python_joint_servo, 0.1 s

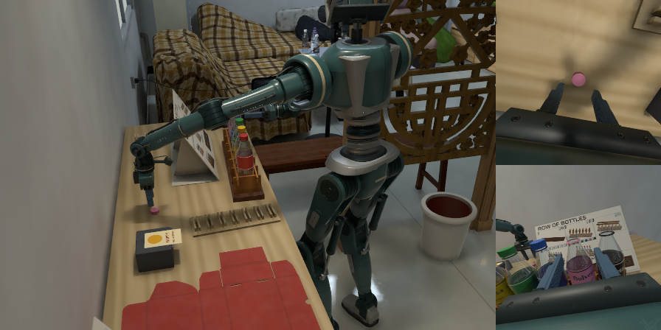R joints 46 18 -83 90 106 14 123, 477 153 208, 49 87 0, 87 -49 0, 57. L joints 55 74 -88 44 108 -63 -152, 340 692 63, -1 0 -100, -90 44 1, 52. Torso joints 469. Base. Camera -1039 1227 971, 72 -51 -48, -59 -80 -4
right.servo_j([0.804, 0.311, -1.446, 1.568, 1.857, 0.237, 2.141])
right.gripper.move(0.057)
left.servo_j([0.966, 1.298, -1.537, 0.760, 1.881, -1.092, -2.646])
left.gripper.move(0.052)
torso.move(0.469)
base.move(0.000, 0.000, 0.000)

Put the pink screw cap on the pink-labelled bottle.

right.servo_j([0.805, 0.312, -1.446, 1.569, 1.859, 0.238, 2.140])
left.servo_j([0.944, 1.271, -1.534, 0.726, 1.892, -1.077, -2.661])
